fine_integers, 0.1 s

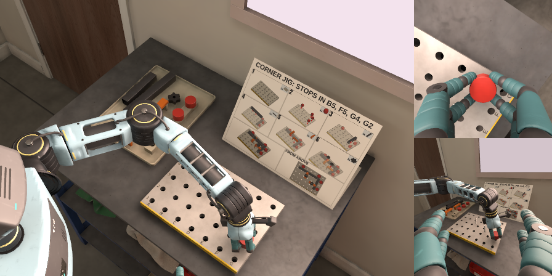R 439 -130 321, 31 94 -15, 95 -32 -2, 112, tips 19 -66 131, 19 66 131, -19 66 131, -19 -66 131. L 567 50 70, 19 -6 -98, -27 -96 0, 18, tips 19 17 130, 19 -18 130, -19 -17 130, -19 16 130. Base. Camera 382 -401 1192, 10 58 -81, 99 -16 0
43919,-12992,32061,-15733,-11092,-13381,11170,1858,-6584,13116,1857,6569,13122,-1857,6568,13122,-1857,-6568,13122,56692,5046,7048,30663,-4294,3076,1822,1927,1690,13038,1857,-1752,13047,-1857,-1679,13028,-1857,1638,13024,0,0,0

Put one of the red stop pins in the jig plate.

43903,-13005,32066,-15732,-11105,-13390,11170,1858,-6583,13117,1857,6567,13123,-1857,6567,13123,-1857,-6567,13123,56603,4999,6833,30662,-4294,3082,321,1861,241,12474,2057,449,12047,-1657,423,12029,-1657,-461,12024,-1,-2,0
